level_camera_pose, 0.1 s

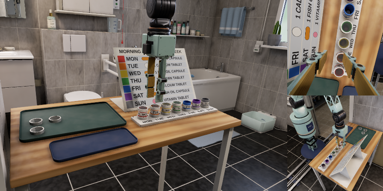R 62 257 844, 1 100 1, 51 0 -86, 54. Camera 356, 2 30 95, 100 -6 0
R516564461501600501551500414054

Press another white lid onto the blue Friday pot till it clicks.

R502564457500600500551500414054
